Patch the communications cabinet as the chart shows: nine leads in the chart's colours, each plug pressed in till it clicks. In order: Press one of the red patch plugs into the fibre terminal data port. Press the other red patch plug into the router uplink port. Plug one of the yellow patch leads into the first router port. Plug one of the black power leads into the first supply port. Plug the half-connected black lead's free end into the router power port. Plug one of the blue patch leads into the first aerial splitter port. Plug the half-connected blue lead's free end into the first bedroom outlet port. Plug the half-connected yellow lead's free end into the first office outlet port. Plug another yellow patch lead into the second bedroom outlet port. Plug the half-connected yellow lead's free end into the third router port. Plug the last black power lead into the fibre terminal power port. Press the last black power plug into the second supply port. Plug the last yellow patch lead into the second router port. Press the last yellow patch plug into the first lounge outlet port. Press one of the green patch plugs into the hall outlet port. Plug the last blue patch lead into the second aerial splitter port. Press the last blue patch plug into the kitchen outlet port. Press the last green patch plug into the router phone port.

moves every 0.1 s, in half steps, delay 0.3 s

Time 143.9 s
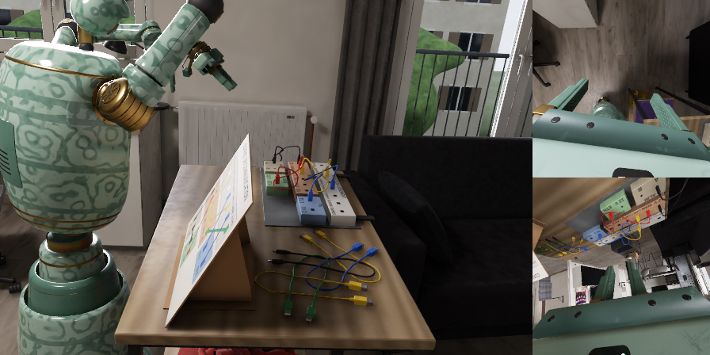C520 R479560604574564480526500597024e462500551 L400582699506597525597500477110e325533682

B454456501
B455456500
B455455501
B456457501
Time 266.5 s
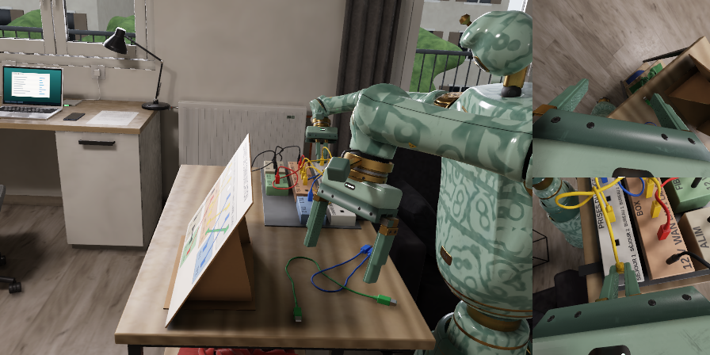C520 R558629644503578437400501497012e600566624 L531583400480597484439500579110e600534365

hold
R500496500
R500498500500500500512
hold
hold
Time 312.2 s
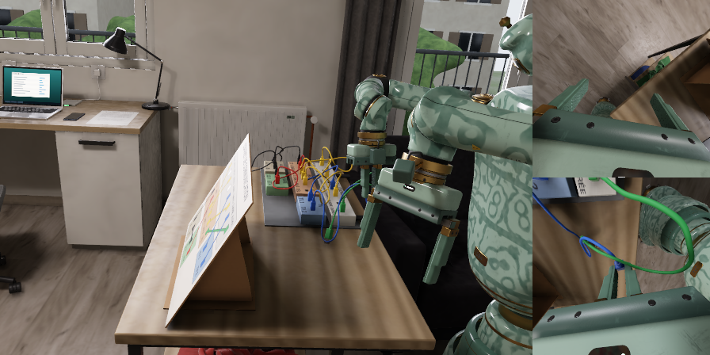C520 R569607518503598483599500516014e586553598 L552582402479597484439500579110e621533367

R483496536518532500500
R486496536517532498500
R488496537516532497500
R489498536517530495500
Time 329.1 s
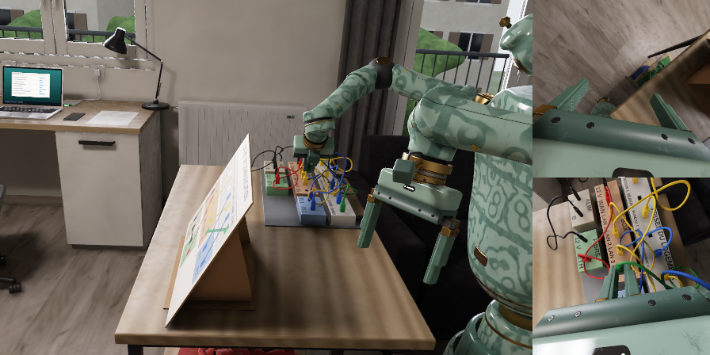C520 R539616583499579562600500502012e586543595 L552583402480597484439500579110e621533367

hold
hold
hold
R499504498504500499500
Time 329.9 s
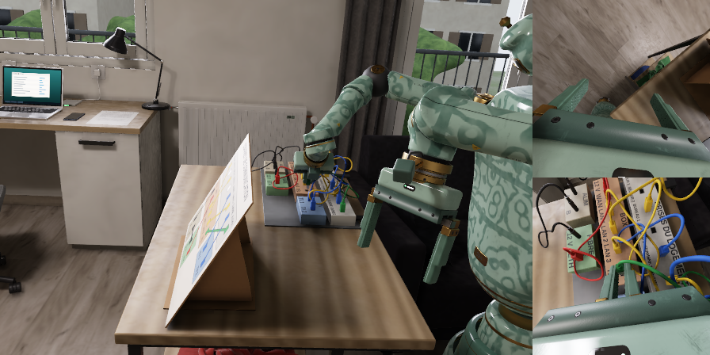C520 R539623583498575567600500503012e583546592 L552582402479597484439500579110e621533367

R501508502
R501510502
R501512502
hold
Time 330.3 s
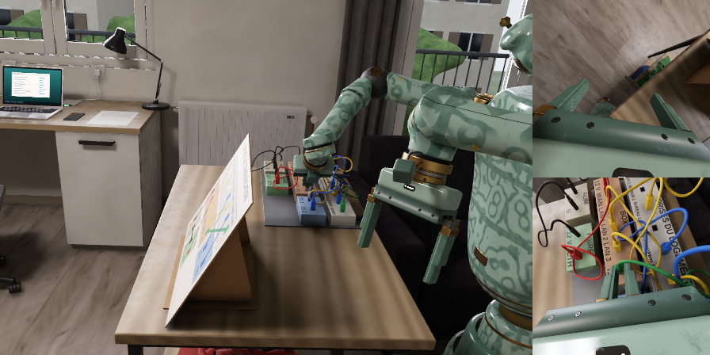C520 R538625583497574567600501503012e583547592 L552582402479597484439500579110e621533367

hold
hold
R501512502
R501520502
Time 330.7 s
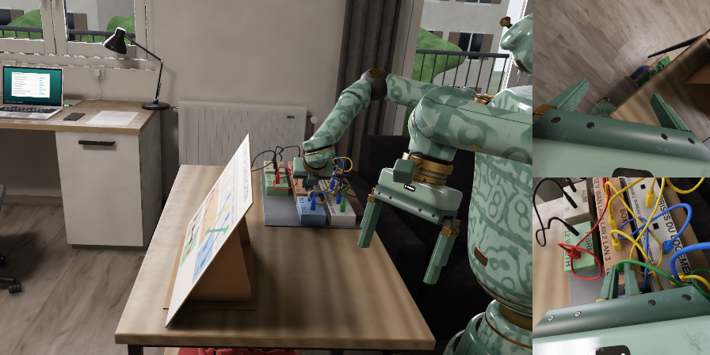C520 R538626583497574567600500503012e583548592 L552582402479597485439500579110e621533367

R501524504
R500522506
hold
hold
R500512503
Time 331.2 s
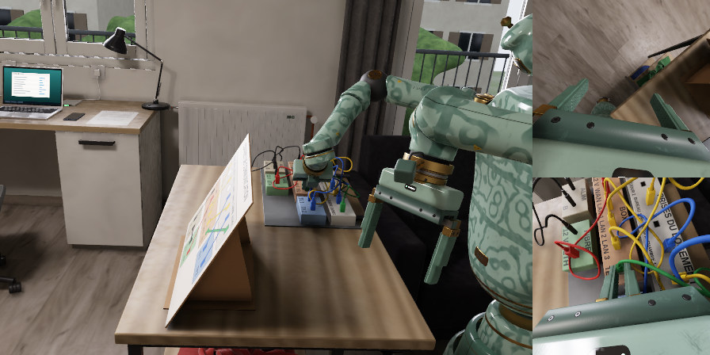C520 R538628583497573568600501503012e582550591 L552582401479597485439500579110e621533367

R501506502
R500500500
R502496499
R500494497
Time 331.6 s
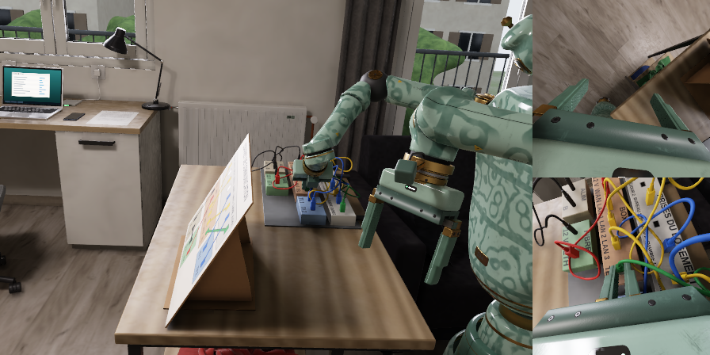C520 R538628583497573568600501503012e582549591 L552583401479597485439500579110e621534367

hold
hold
R500498497
R500500497500500500512
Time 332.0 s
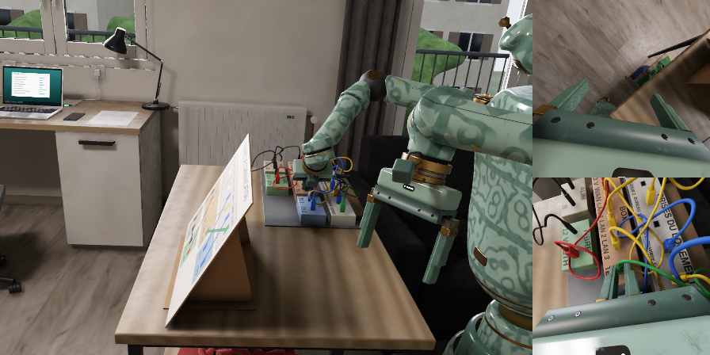C520 R538628583498574567600500503012e582549591 L552582402480597484439500579110e621533367

hold
hold
hold
R503496500
R502482490
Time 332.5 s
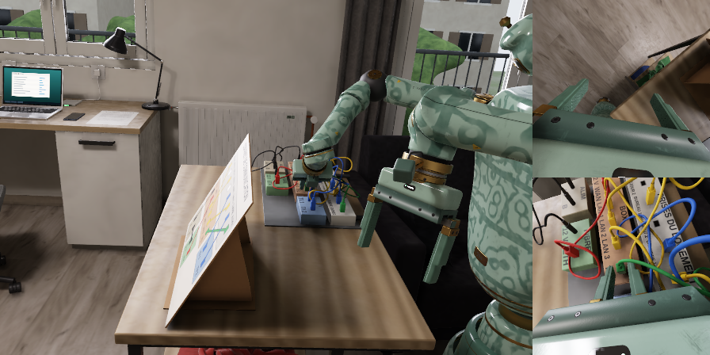C520 R538628583498574567600500503024e582549591 L552582401479597484439500579110e621533367

R501466480
R493450474
R482440473
R466436479492500499500
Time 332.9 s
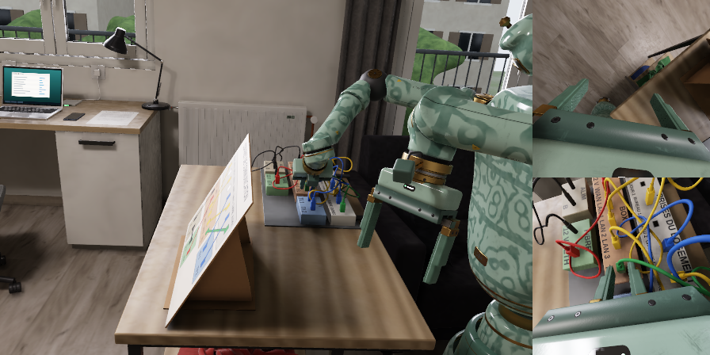C520 R538625582498574567600500503024e582547590 L552582402480597484439500579110e621533367

R453432483483498499528
R453426488480500499500
R460422490480500499536
R471426491482500500500
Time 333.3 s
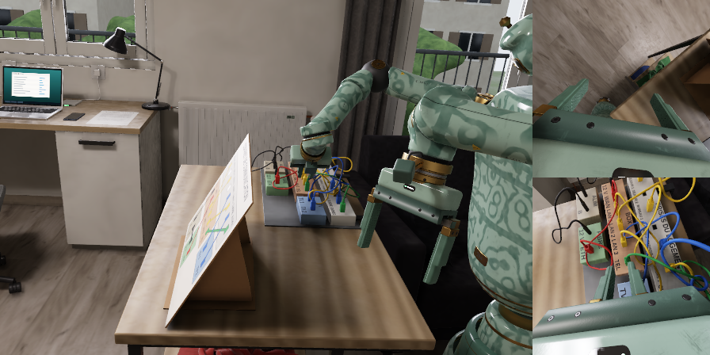C520 R534614577498576565600500503024e582541587 L552582401479597484439500579110e621533367

R481432493484500500505
R486438496489500499500
R489450496493498501500
R493470498496500501500
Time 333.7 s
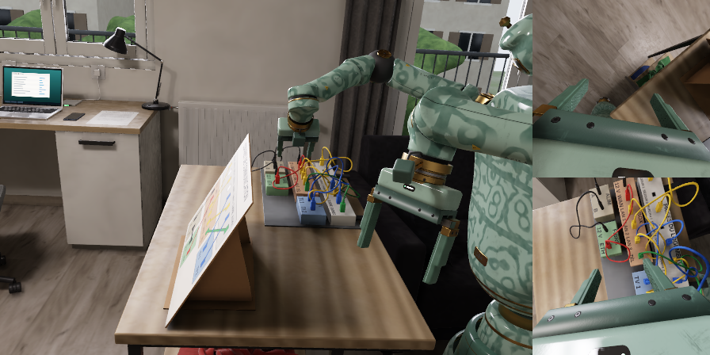C520 R525597574498585553600500503074e583534586 L552582402479597484439500579110e621533367

hold
hold
hold
hold
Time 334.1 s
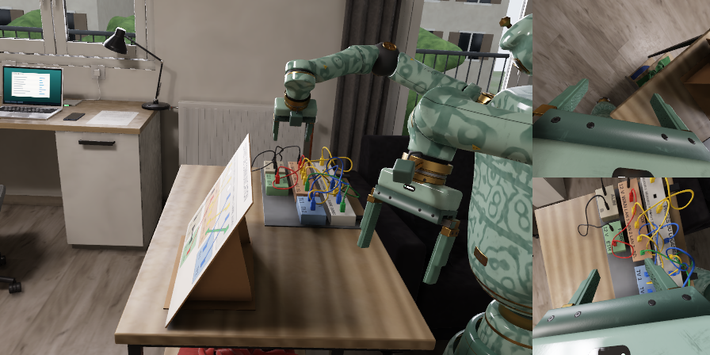C520 R522587573498588547600500503079e585529585 L552582401479597484439500579110e621533367

hold
hold
hold
hold
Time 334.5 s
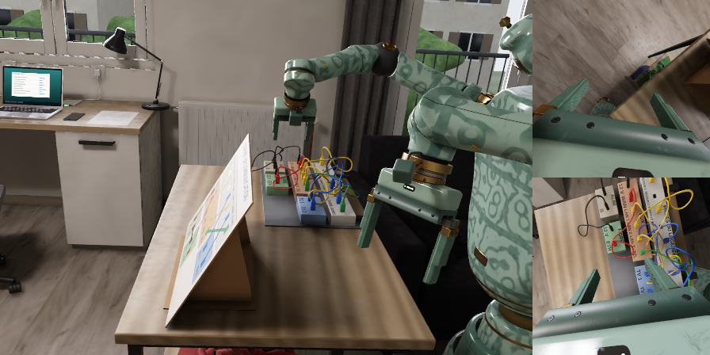C520 R522587573498588547600500503079e585529585 L552582402479597484439500579110e621533367

hold
hold
hold
hold
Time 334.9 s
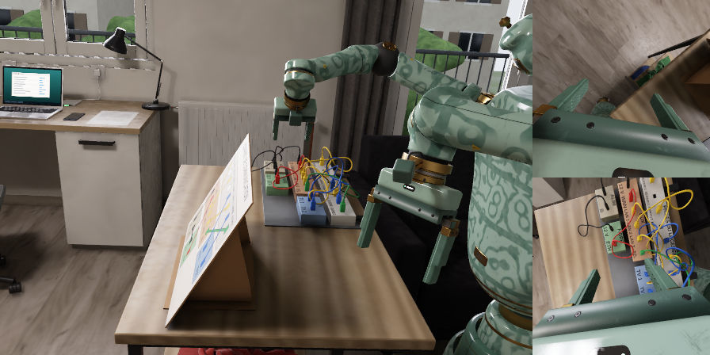C520 R522587574498588547600500503079e585529585 L552582402479597484439500579110e621533367

done
